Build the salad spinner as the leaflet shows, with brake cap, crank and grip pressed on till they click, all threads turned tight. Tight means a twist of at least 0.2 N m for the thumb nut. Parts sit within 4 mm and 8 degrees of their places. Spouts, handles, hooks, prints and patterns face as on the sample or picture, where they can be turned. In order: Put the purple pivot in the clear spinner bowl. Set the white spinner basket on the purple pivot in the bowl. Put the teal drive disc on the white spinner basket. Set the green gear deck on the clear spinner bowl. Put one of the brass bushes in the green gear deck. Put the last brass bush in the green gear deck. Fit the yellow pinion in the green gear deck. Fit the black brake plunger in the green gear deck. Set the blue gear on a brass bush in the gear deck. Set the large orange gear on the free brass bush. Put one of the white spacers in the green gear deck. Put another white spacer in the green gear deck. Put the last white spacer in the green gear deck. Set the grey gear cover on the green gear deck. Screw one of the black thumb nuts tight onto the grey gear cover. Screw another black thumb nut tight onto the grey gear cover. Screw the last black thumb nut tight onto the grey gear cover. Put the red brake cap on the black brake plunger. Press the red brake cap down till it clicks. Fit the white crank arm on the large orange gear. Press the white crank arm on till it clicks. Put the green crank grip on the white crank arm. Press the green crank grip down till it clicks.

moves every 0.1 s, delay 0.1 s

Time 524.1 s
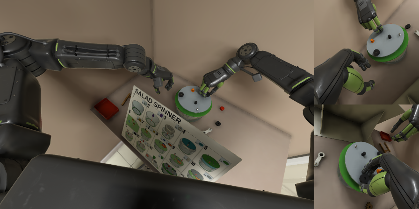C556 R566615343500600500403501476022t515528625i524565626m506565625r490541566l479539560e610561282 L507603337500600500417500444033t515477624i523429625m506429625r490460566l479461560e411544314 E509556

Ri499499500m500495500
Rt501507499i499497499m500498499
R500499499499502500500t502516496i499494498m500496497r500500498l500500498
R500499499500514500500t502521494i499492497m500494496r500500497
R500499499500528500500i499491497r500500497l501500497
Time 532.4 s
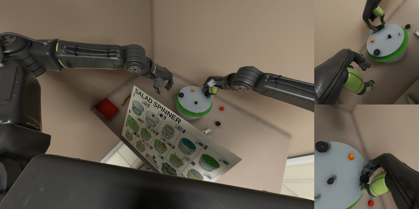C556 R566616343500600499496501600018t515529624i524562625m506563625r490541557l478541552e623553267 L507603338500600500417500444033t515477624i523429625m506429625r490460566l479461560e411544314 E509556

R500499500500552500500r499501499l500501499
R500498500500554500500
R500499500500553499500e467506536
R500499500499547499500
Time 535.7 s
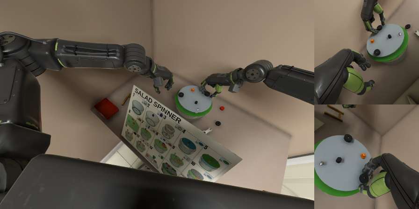C556 R567615344501600499428501569031t515524625i524569625m506570625r490540566l479539560e623551267 L507602338500600500417500444033t515477624i523429625m506429625r490460566l479461560e411544314 E509556

R499499499500456500500
R499499499500453501500
R498499499500456501500
R499499499500465500500
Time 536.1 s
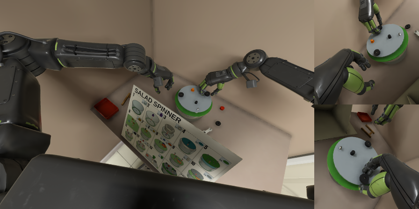C556 R566615344500600499401500514031t515524625i524569625m506570625r490540566l479539560e617558275 L507602338500600500417500444033t515477624i523429625m506429625r490460566l479461560e411544314 E509556

R499498498500480500500
hold
R500499498
hold
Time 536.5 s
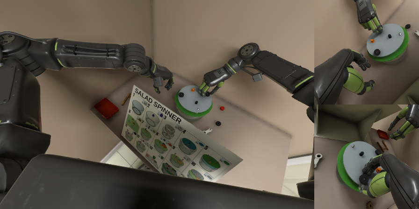C556 R566615343499600499402499481031t515524625i524569625m506570625r490540566l479539560e611559281 L507602337500600500417500444033t515477624i523429625m506429625r490460566l479461560e411544314 E509556

hold
hold
hold
R500499500501500499500
hold
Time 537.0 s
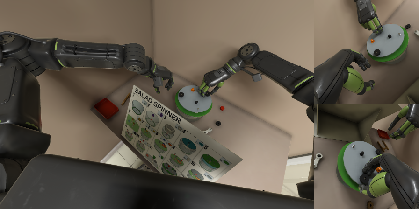C556 R566615343500600499402500482031t515524625i524569625m506570625r490540566l479539560e611559282 L507602337500600500417500444033t515477624i523429625m506429625r490460566l479461560e411544314 E509556

R500499499500500500500
hold
Rt500503500i500498500m500498500
Rt500506500i500496500m500495500
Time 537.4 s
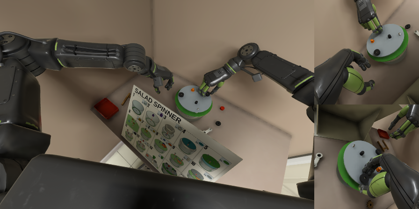C556 R566615344500600500402500482031t515524625i524569625m506570625r490540566l479539560e611559282 L507602337500600500417500444033t515477624i523429625m506429625r490460566l479461560e411544314 E509556

R498498498i500496500
Rt500505500i500496500m500495500
Rt500500499i500496500m500495500
Ri500495500m501500500
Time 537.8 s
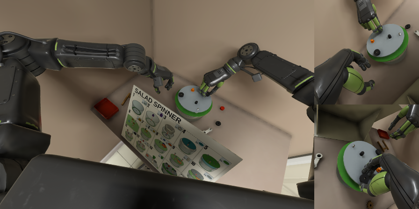C556 R566615343500600500402500482021t515528625i524565625m506564625r490540566l479539560e611559282 L507602337500600500417500444033t515477624i523429625m506429625r490460566l479461560e411544314 E509556

Rt501508498i499498499m500498499l500500499
Rt501517496i499496498m500495497r500500497l500500498
Rt502520495i498495498m499493497l501500497
R499498499500511500500t501515496r500500497
R499498499500526500500t501513496r500500497l501500497
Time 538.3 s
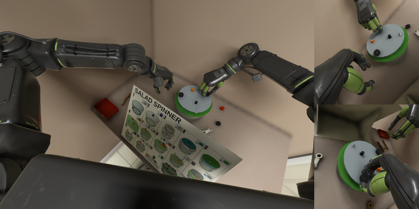C556 R566615343500600499401500483019t515531624i524565625m506564625r490540563l479539557e611559282 L507602337500600500417500444033t515477624i523429625m506429625r490460566l479461560e411544314 E509556

R500499499501538500500i499493498e522493475
R500499499501546500500r500500497l500500498
R499498499500546500500r500501497l500500498e519487474
R499498499500541501500t502515496i499492498l500500498
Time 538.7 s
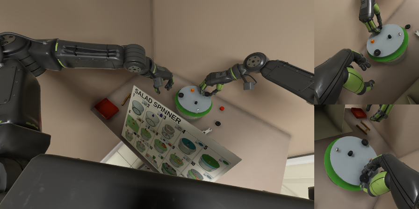C556 R566616344501600500409501541019t514531624i524565625m506564625r490540560l479539554e620557272 L507603337500600500417500444033t515477624i523429625m506429625r490460566l479461560e411544314 E509556

R499498500500537500500t502516495m500492497r500501498l500501498e509485487
R499498499500535500500r500501498
R499498499500534500500l500501499e502488498
R499499499500533500500t502513496i499494498m500494497r499501499l500501499
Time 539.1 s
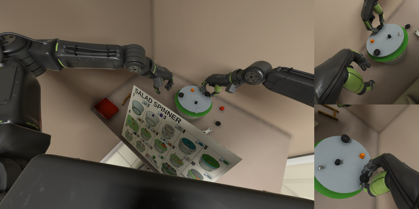C556 R566615343500600499443501582018t514531624i524564625m506564625r490542557l479540552e624552265 L507603338500600500417500444033t515477624i523429625m506429625r490460566l479461560e411544314 E509556

R499499500500535500500r499501499
R499499500500539500500l500501499
R499498500500543500500t503514496i498493498m500493498r500501499e489502518
R500498500500547500500t503517495i498492498m500492497
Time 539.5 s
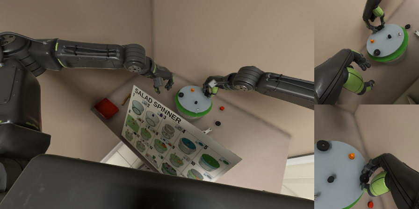C556 R566616343500600499493501600018t514531624i524564625m506564625r490542556l478541551e623551267 L507603338500600500417500444033t515477624i523429625m506429625r490460566l479461560e411544314 E509556

R500498500500551499500t503519495i498491498m500491497
R500499500500553499500t503519494i498491497
R500499500500552499500e466505537
R500499500500547499500t503520493
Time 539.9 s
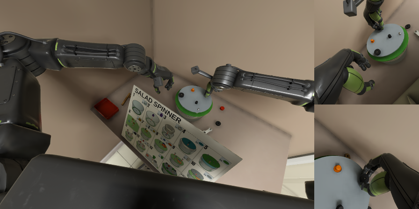C556 R566615344499600500563500578018t514530624i524564625m506563625r490543556l478541551e615553279 L507602338500600500417500444033t515477624i523429625m506429625r490460566l479461560e411544314 E509556

R500499499500539499500
R500499499499523500500
hold
R501498498500502500500
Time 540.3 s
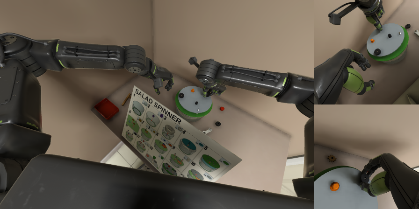C556 R566616343500600500590500543018t514531624i523564625m506563625r490543556l478541551e605556288 L507604337500600500417500444033t515477624i523429625m506429625r490460566l479461560e411545314 E509556

hold
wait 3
Rt505519494
hold
hold
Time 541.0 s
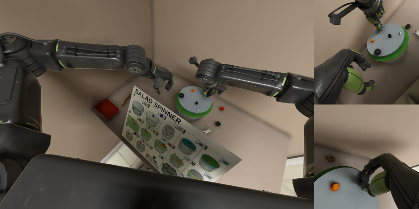C556 R566616343500600500591500542018t514531624i523564625m506563625r490543556l478541551e604556288 L507603337500600500417500444033t515477624i523429625m506429625r490460566l479461560e411544314 E509556

Rt502510497i499495499m500495498
Rt499500500i500499500m500500501
Rt500498500i500502500m500502500
R500498499t500496500i500504500m500504500
Rt500495500i500506500m500506500r500499502l500499501
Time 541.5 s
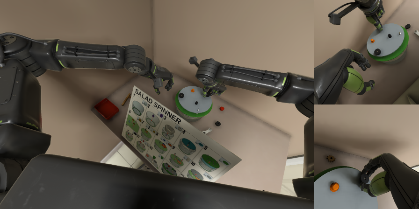C556 R567616343500600500591500542022t514528625i524565625m506565626r490543556l478541551e604556288 L507603337500600500417500444033t515477624i523429625m506429625r490460566l479461560e411545314 E509556

Rt501496500i500503500m500504500r500497503l501497503
Rt501498500r500498506l501498505
Rr500499504
R500499499500491500500
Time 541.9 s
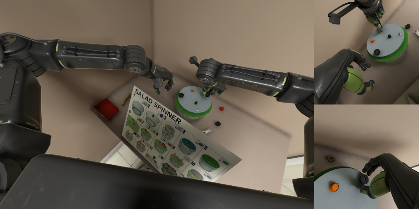C556 R567616343500600500591500542031t514524625i524570625m506570625r490540559l479539554e604556288 L507603337500600500417500444033t515477624i523429625m506429625r490460566l479461560e411545314 E509556

R500499499500477500500r500500502l500501503
R500499499500463500500e523491480
R500499499500453500500r500500502l500500502
R500498498500448500500r500500502
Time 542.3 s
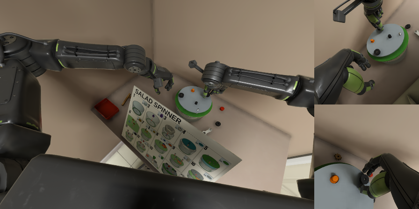C556 R567616343500600500574500568031t515524624i524569625m506570625r490540563l478540558e610554283 L507603337500600500417500444033t515477624i523429625m506429625r490460566l479461560e411544314 E509556

R500498498500447501500r500500502l501500501e528492465
R500499499500450501500r500500502l501500501
R499499500501455501500e515491478
R499500499500459501500
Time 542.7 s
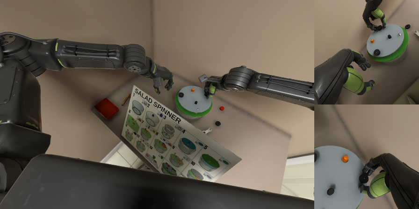C556 R566615344500600499506501600031t515524624i524569625m506570625r490540565l479539559e621551270 L507603338500600500417500444033t515477624i523429625m506429625r490460566l479461560e411544314 E509556

R500498499500463501500
R500498499501466501500
R500498500501467500500
R500499500501467500500
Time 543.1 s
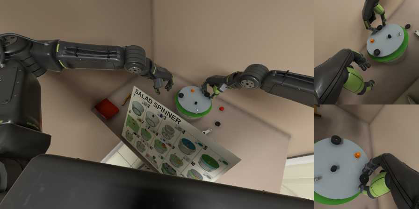C556 R566616343500600499452501588031t515524624i524569625m506570625r490540566l479539560e624549265 L507604338500600500417500444033t515477624i523429625m506429625r490460566l479461560e411545314 E509556

R498499500500466500500e495517508
R498499499500465500500e493525510
R499499498500462500500e488527516
R499499498500454500500
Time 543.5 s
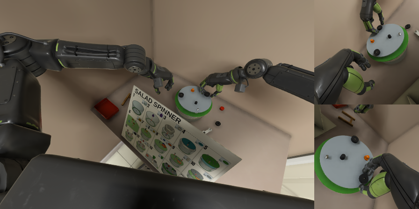C556 R566615344500600499416501554031t515524624i524569625m506570625r490540566l479539560e622554268 L507603338500600500417500444033t515477624i523429625m506429625r490460566l479461560e411544314 E509556

R499500499500451500500
R498499499500456500500
R498498499500468500500
R499498498500484500500
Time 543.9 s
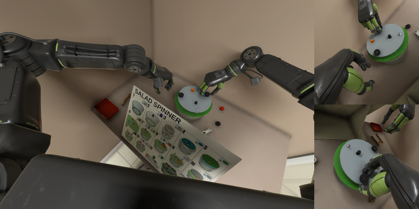C556 R566616343500600499400500491031t515524624i524569625m506570625r490540566l479539560e613561279 L507603337500600500417500444033t515477624i523429625m506429625r490460566l479461560e411544314 E509556

hold
hold
hold
hold
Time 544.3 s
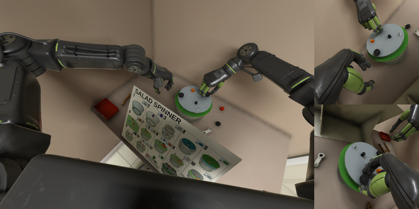C556 R566615343500600499403500477031t515524624i524569625m506570625r490540566l479539560e610561282 L507603337500600500417500444033t515477624i523429625m506429625r490460566l479461560e411544314 E509556

R499500500
R499500500
R499500499
hold
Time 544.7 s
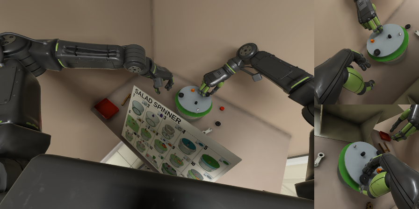C556 R566616343500600499403500477031t515524624i524569625m506570625r490540566l479539560e610561282 L507603337500600500417500444033t515477624i523429625m506429625r490460566l479461560e411544314 E509556

hold
hold
R499498499501499500500t500511500i500490500m500490500
Rt501505499i500499500m500498499
R499498499t501514497i499494499m500493498r500500498l500500498
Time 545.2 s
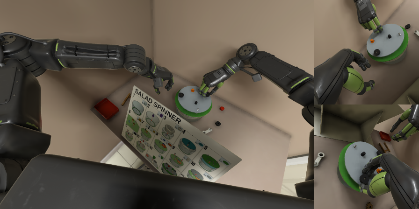C556 R566616343500600500403500476022t515528625i524565625m506565626r490540566l479539560e610561282 L507603337500600500417500444033t515477624i523429625m506429625r490460566l479461560e411544314 E509556

Rt502522492i498491497m500491496r500500497
Rt503527490i498487496m500487495r500500497l501500497
Rt503525490r500500497
Rt503525490i498486495m499488495r500500497l501500498
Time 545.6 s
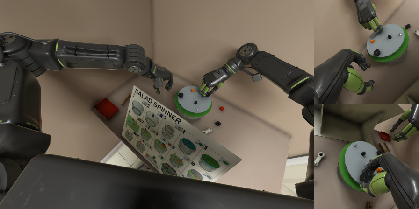C556 R566616343500600500403500476018t515532624i523565625m507563624r490540563l479539557e610561282 L507603337500600500417500444033t515477624i523429625m506429625r490460566l479461560e411544314 E509556

R499498499500503500500r500500497l500500498
R499498499500518500500r500500497l500500498e511496490
R499498499500531499500i499486496l500500498
R499498499500527500500r500501497l500501498
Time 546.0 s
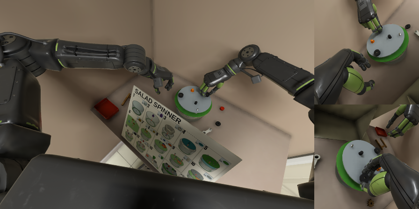C556 R566615343500600500400500494017t514531624i523564625m506563624r490540559l479540554e612560280 L507603337500600500417500444033t515477624i523429625m506429625r490460566l479461560e411544314 E509556

R499498499501516501500
R499498500501512500500
R499498500500512499500t506526490r499501499l500501499
R499498499500513500500
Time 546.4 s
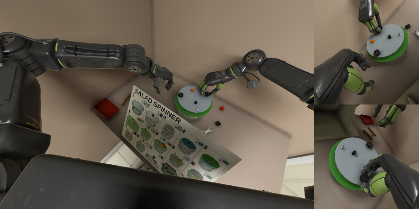C556 R566615344500600500402500520017t513531624i524563625m506563624r490541557l479541552e618560274 L507603338500600500417500444033t515477624i523429625m506429625r490460566l479461560e411544314 E509556

R499499499500513500500
R499499499500513500500t507526490i497488496r500502499l500501499
R499498499500513500500e504495495
R499498500500513500500
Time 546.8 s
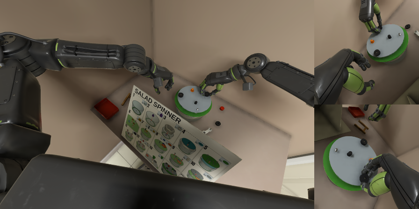C556 R566616343500600500408500538017t513531624i524563625m506563624r490543556l478542551e620559271 L507603338500600500417500444033t515477624i523429625m506429625r490460566l479461560e411544314 E509556

R499498500501513500500
R499498499501513500500
R499498499500513500500
R499498500500513500500
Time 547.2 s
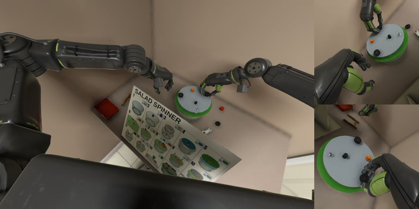C556 R566616343500600500417500555017t513531624i524564625m506563624r490543556l478542551e622557268 L507603338500600500417500444033t515477624i523429625m506429625r490460566l479461560e411544314 E509556

R498498500500513500500
R499498500500513500500
R499498500500513499500t509526490e502493498
R499498500500513499500
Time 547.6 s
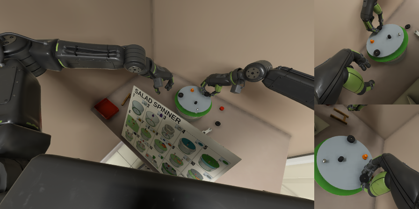C556 R566616344500600500428500570017t512531624i524563625m506563624r490543556l478542551e623556266 L507603338500600500417500444033t515477624i523429625m506429625r490460566l479461560e411544314 E509556

R498498500500513500500
R499498500500513500500
R499498500500513500500
R499498500501513500500
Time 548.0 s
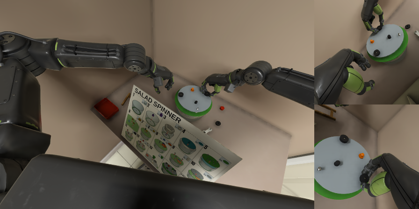C556 R566615344500600500443500582017t513531624i524563625m506563624r490543556l478542551e624554265 L507602338500600500417500444033t515477624i523429625m506429625r490460566l479461560e411544314 E509556

R499498500501514500500
R499499500500514499500t510527490
R499499500500513499500
R499499500500512500500
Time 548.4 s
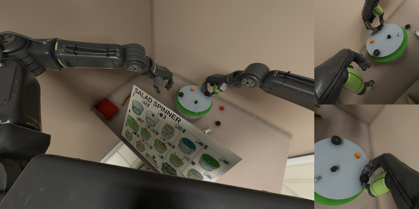C556 R566615344500600500459500591017t512531624i524563625m506563625r490543556l478542551e624553265 L507602338500600500417500444033t515477624i523429625m506429625r490460566l479461560e411544314 E509556

R499498500500510500500t512527489m500488495
R499498500500506500500
hold
Rt514528489m499487494
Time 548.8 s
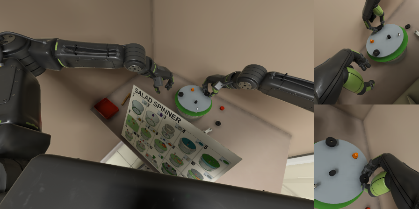C556 R566615344500600500469500595017t511531624i524562625m507563625r490543556l478542551e624554265 L507602338500600500417500444033t515477624i523429625m506429625r490460566l479461560e411544314 E509556

hold
Rt511521493i498491497m499490496
Rt503507498i499497499m500497499
Rt499499500i500501500m500501500
